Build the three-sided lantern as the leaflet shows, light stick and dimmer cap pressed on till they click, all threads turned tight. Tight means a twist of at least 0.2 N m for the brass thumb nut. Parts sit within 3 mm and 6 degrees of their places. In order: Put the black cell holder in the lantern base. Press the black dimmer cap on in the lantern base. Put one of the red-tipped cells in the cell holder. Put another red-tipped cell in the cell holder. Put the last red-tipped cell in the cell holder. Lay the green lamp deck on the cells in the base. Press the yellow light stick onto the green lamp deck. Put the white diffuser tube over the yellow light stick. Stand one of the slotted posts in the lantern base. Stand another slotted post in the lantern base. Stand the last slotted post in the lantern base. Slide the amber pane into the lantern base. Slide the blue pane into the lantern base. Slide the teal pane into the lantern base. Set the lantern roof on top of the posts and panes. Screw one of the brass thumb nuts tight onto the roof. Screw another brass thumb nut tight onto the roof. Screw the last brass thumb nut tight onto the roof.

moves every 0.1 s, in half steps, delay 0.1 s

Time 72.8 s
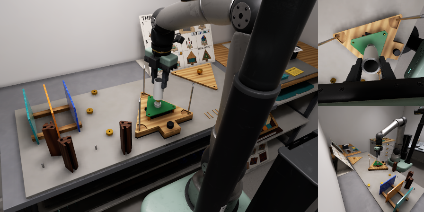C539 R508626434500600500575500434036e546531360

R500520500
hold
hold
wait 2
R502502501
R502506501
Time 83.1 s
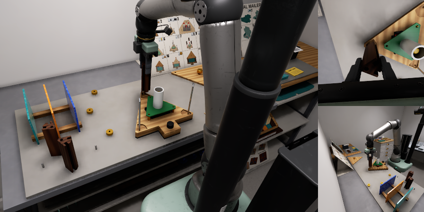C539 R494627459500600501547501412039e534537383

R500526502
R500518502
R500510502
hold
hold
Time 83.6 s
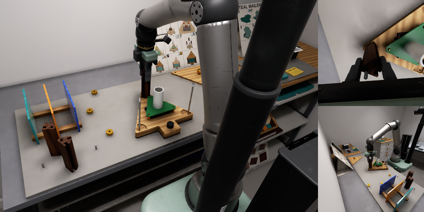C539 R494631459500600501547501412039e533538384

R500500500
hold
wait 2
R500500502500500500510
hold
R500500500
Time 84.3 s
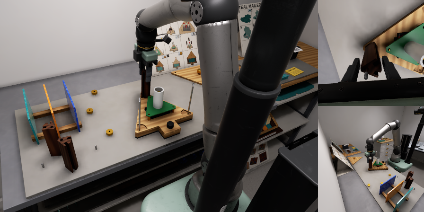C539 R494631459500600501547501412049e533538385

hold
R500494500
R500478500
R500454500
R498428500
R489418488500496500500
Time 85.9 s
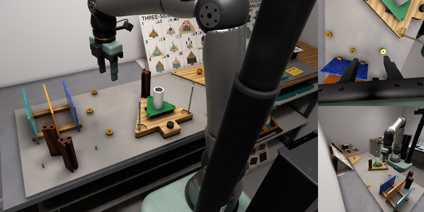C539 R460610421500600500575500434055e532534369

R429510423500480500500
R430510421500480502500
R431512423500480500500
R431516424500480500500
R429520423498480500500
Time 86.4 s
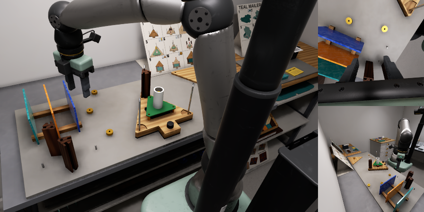C539 R439614398500600500588500452055e523536368

R433524424498480500500
R437532431500482500500
R448536443500484500500
R468536465500488502500
R485528481500492502500
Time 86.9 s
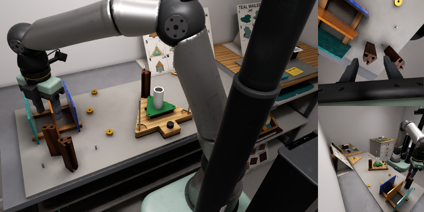C539 R426622383500600500593500464055e512540369

R494514493
R498504499
hold
hold
R500514502
R502528501
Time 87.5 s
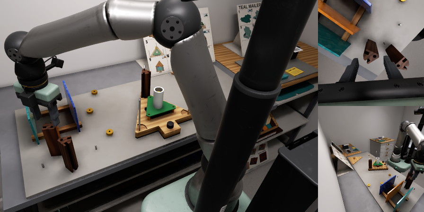C539 R425625382500600500594500466055e511541369

R500540500
R500546500
R500542500
R502530500
R500516500
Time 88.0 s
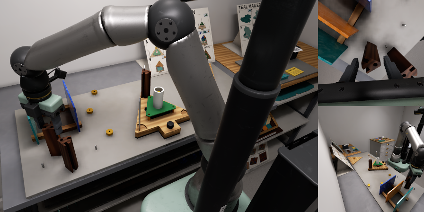C539 R425636382500600500594500466055e508542370

R500508500
R500504500
hold
R500500500500500500478
hold
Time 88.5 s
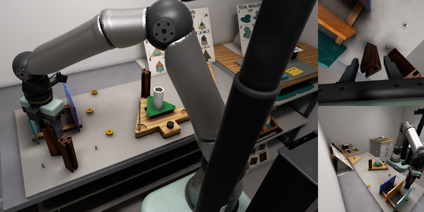C539 R425637382500600500594500466043e508543370

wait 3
R500500500500500500492
hold
hold
R500480500
R502454500
R509428504500496500500
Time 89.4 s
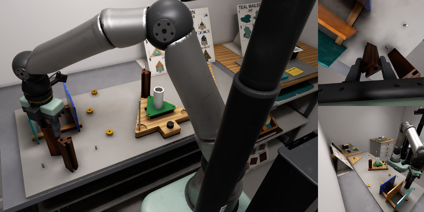C539 R425634382500600500594500466039e509542370

R521412511500494500500
R540410519500494500500
R556414525500494500500
R570424532500492498500
R579432536500492498500
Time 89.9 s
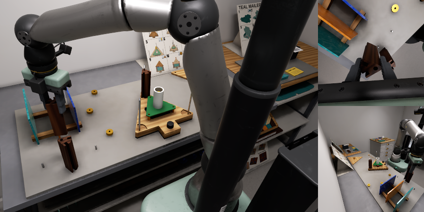C539 R438609388500600500596500472039e524535365

R584442539500494498500
R588448540500494498500
R591454541500494500500
R593458542500494500500
R595464542500492498500
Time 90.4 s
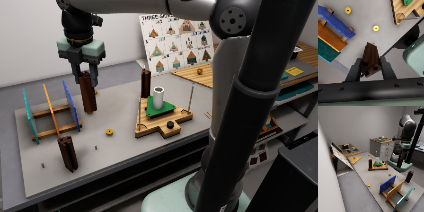C539 R460596398499600500597501477039e542531356

R594468544500492498500
R596468544500494500500
R598470543500494500500
R598474543501494498500
R596474546501492498500
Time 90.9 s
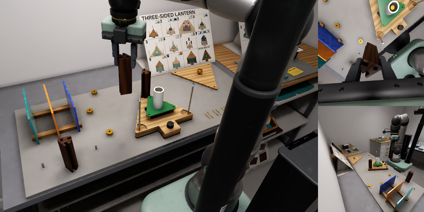C539 R486587410499600500599501484039e553530347

R596476546500492498500
R598480545500494498500
R598484545500494500500
R600488543500494500500
R600496545501494498500
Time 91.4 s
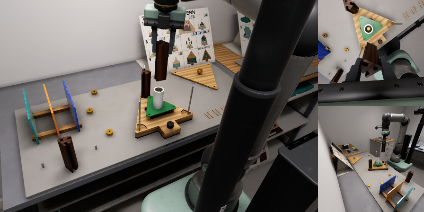C539 R514581422499600500600501491039e558531343

R596506546501492498500
R584526541500492500500
R567546530500494500500
R539550517
R514540505
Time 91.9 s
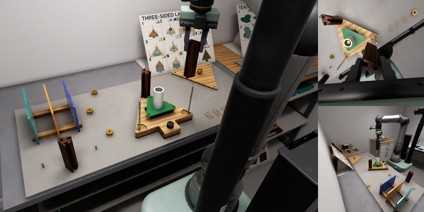C539 R536588432499600500600501497039e558530345

R502524501
hold
hold
hold
R498500499500498500500
R498502500
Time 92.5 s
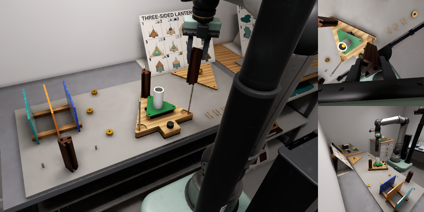C539 R537592433500600500600500498039e558530345

R500506500
R500510500
R500510500
R500510500
R500508500
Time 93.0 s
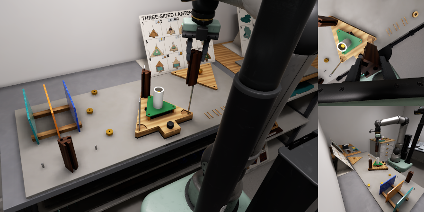C539 R537595433500600500600500498039e558530345

R500504500
hold
hold
R500520500
R500540500
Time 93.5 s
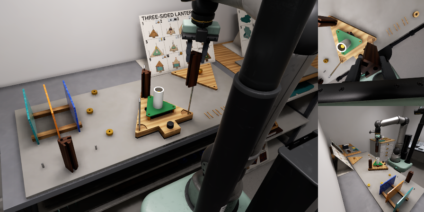C539 R537597433500600500600500498039e557530345

R500558500
R500570500
R500574500
R500574500
R500572500
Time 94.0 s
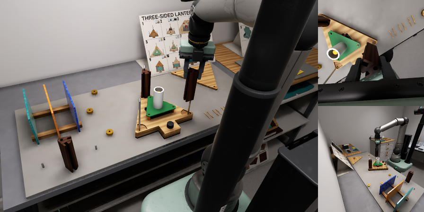C539 R537616433500600500600500498039e556530349

R500570500
R500556500
R500540500
R500526500
R500518500
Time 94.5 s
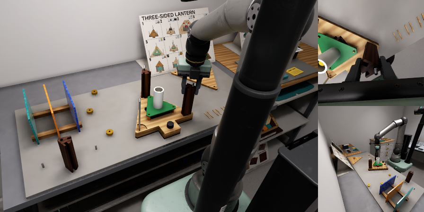C539 R537631433500600500600500498039e553530354

hold
R500502500
hold
hold
R500500500
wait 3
R500500500500500500511
hold
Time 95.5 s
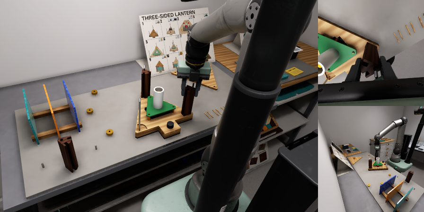C539 R537631433500600500600500498044e553530354

hold
hold
R500494500
R500476500
R500452500
R500428498
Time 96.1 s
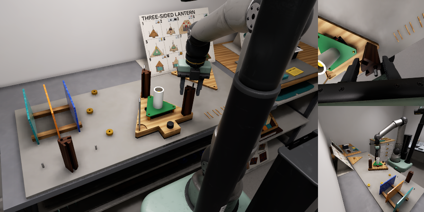C539 R537627433500600500600500498050e554530352

R487418491
R458432471
R431454456500502500500
R418476446500504500500
R413488441
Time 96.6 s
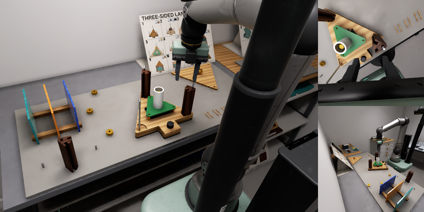C539 R526610426500600501600500497050e558531343

R411496442498502500500
R411500442498502500505
R413502441500502500500
R413504441500502500500
R411506442499504502500
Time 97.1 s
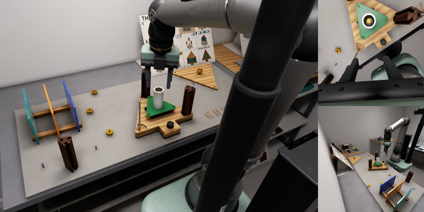C539 R502609409501600501600499495055e558531342

R411506442
R413506441500502500500
R411508442500502500500
R411510442499502502500
R413512441499502502500
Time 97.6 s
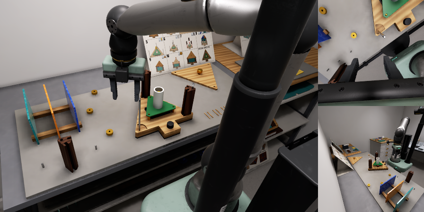C539 R475611391500600500600500492055e551530348

R413514441
R412516444500504500500
R414518443
R416524445
R421530448500502502500
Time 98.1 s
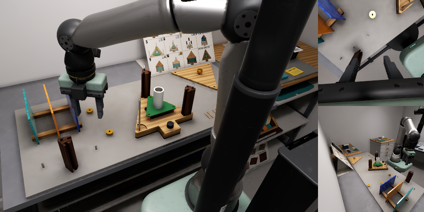C539 R453616377501600500599499490055e535532358

R433534457
R458536471499502502500
R480528486
R493514496
R498504499500500500500
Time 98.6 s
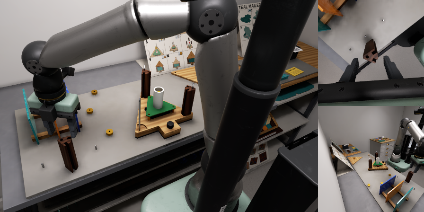C539 R440624369500600500599500488055e525534363

hold
hold
R502514501
R502528501
R500540500
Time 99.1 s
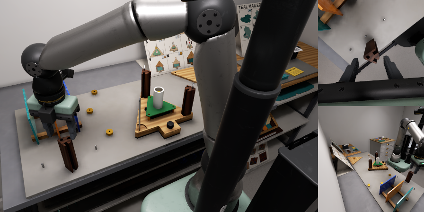C539 R441627369500600500599500488055e524535363

R500546500
R500540500
R502530500
R500518500
R500508500
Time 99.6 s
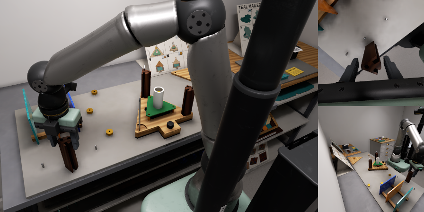C539 R441637369500600500599500488055e521536365

R500504500
hold
hold
R500500500500500500478
hold
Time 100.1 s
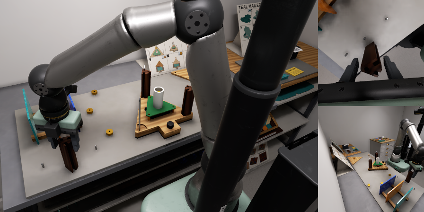C539 R441637369500600500599500488055e521536365

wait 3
R500500500500500500492
hold
hold
R500478502500498500500
R503454503500496500500
R517434512500482500500
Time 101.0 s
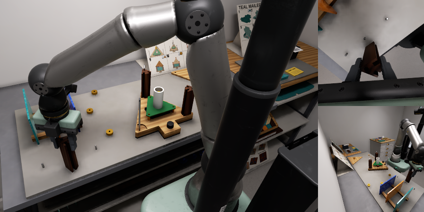C539 R441632369500600500599500489039e523535364

R533422525500468500500
R551420537500462500500
R561426545500458498500
R567430551500458498500
R567434553500458500500
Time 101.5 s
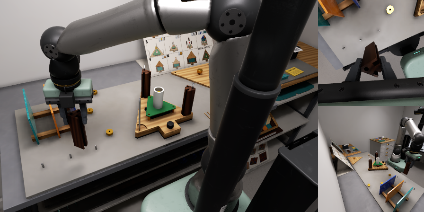C539 R455611379500600500597501525039e540531356

R571438554502458500500
R574442556501458498500
R574442556500458498500
R572444558500458498500
R575448560502458500500
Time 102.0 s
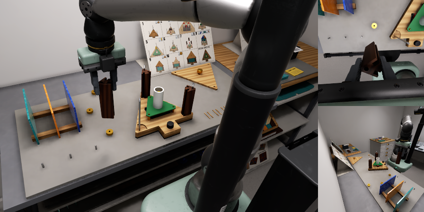C539 R475595395500600500579501561039e551530347

R577454559502458500500
R574470558500460498500
R567490553500464498500
R542514535500476498500
R517528512502488500500
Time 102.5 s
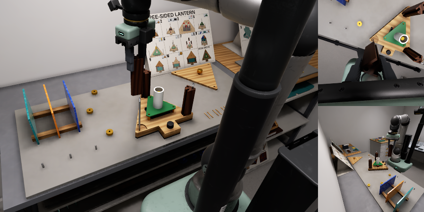C539 R492589408500600499555501583039e555530344

R502522501502494500500
hold
hold
hold
R500502500
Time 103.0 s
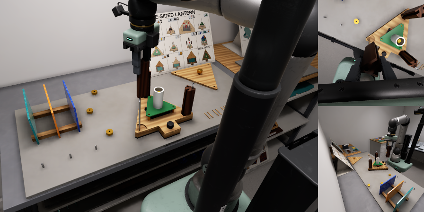C539 R493592409500600500552500586039e556530343

R500506500
R500508500
R500510500
R500510500
R500510500
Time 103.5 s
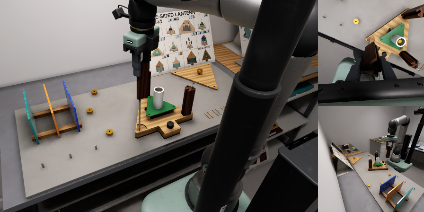C539 R493595409500600500552500586039e556530343

R500508500
R500504500
hold
hold
R500518500
R500540500
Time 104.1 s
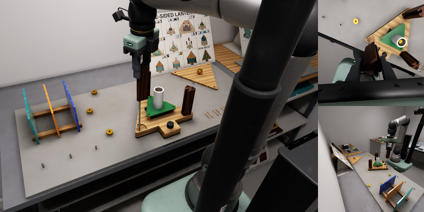C539 R493597409500600500552500586039e556530344

R500558500
R500570500
R500576500
R500574500
R502572500
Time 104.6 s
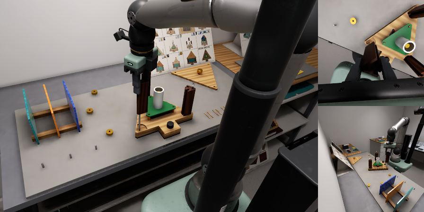C539 R493616409500600500552500586039e553530347

R500570500
R500556500
R500540500
R500526500
R500516500
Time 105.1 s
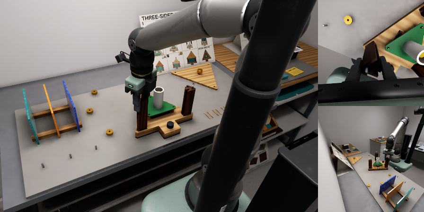C539 R493630409500600500552500586039e550530351

R502508500
hold
R500502500
hold
R500500500
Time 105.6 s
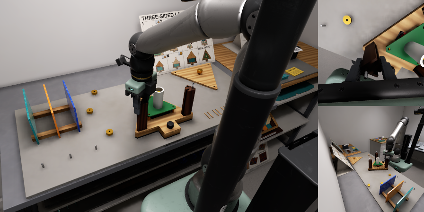C539 R493631409500600500552500585039e549530351

hold
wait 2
R500500500500500500511
hold
R500498500
R500484500
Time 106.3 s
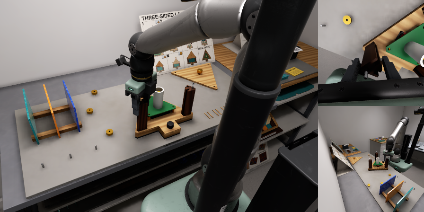C539 R493631409500600500552500585050e549530351

R500464500
R500436500
R494414501498502500500
R466422504498508500500
R428446510500516498500
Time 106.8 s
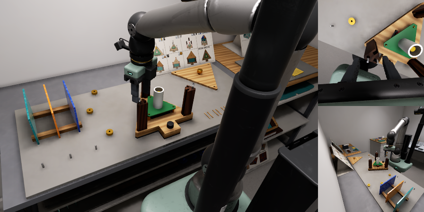C539 R490614409499600500554501584050e552530348

R400472513500518498500
R392488513500518500479
R391500511500518500500
R391506511500518502500
R390512513500518502500
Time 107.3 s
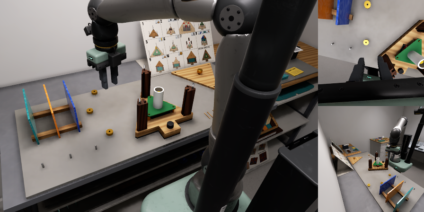C539 R461610412500600500568500573029e535532364

R392512513500518502500
R390516513500518500500
R392518513500518500500
R392522515500518502500
R396524514500518502500
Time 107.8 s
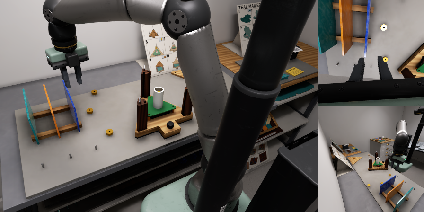C539 R429615416501600499581500559029e512543379

R400534513500518502500
R410542510502516501500
R436542508502512501500
R464540503500510502500
R486526503
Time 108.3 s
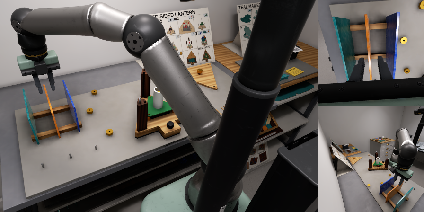C539 R411626418500600500588500548029e494556385

hold
R500500500
hold
hold
R500510500
R500524500
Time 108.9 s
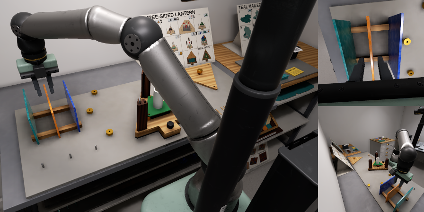C539 R411627418500600500588500548029e494557385

R500538502
R500544502
R502540500
R500530498
R500518500
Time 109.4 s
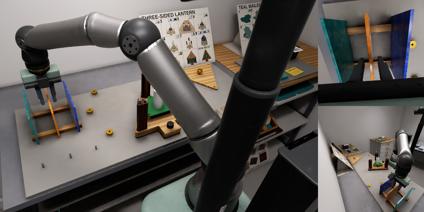C539 R411637418500600500588500548029e493558386

R500510500
hold
hold
R500500500500500500472
hold
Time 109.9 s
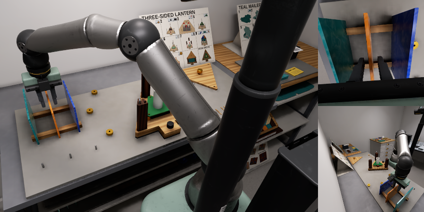C539 R411638419500600500588500548023e493559386

hold
hold
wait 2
R500480500
R500454500
R504424501500496500500
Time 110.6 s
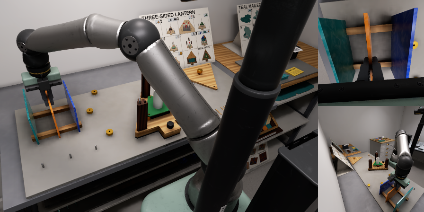C539 R411635419500600500588500548006e493558385

R509406502500490500500
R522400507500488500500
R538402511500488500500
R560414516500488500500
R577430520500488500500
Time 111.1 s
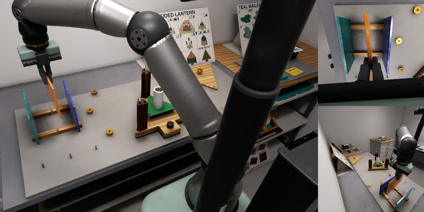C539 R419608421499600500582500557006e502550383

R593450524500488498500
R599468526500488498500
R602478528500488500500
R606480527500488500500
R606480529500488498500
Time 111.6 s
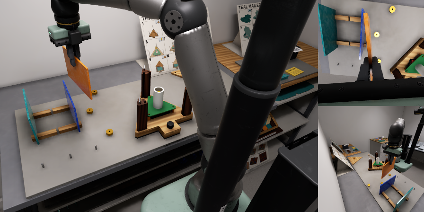C539 R447599428499600500575501567006e522538378

R604482529500488498500
R604482529500488500500
R606482527500488500500
R604482527500488498500
R604480529500488498500
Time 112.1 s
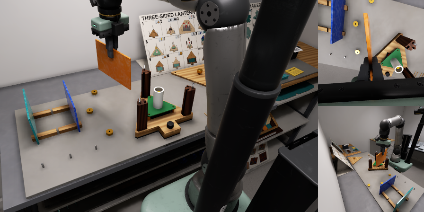C539 R476594436500600500566500575006e537533369

R606480529500488498500
R606482527500488500500
R604488527502488500500
R602496528502488500500
R591514526500488500500
